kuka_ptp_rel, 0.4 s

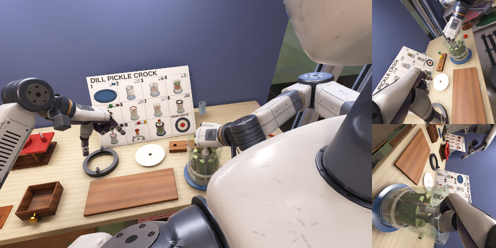R joints 77 30 -95 138 24 -93 38, 430 -48 129, 50 -37 -79, 57 82 -2, 0, tips 15 42 124, 17 52 125, 7 45 63, -10 43 56, -22 42 51. L joints 52 62 -33 109 99 -83 -29, 487 264 217, 1 0 -100, -38 92 0, 71, tips 16 12 123, 15 -105 124, 6 -44 74, -10 -40 66, -21 -39 60. Torso joints 745. Base. Camera 2 203 621, 72 -29 -63, -39 -92 -2

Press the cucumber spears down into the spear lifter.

R: PTP_REL {A1 0.59, A2 -2.03, A3 1.08, A4 -2.21, A5 3.42, A6 -1.51, A7 -0.67}
L: GRIP(71.3)
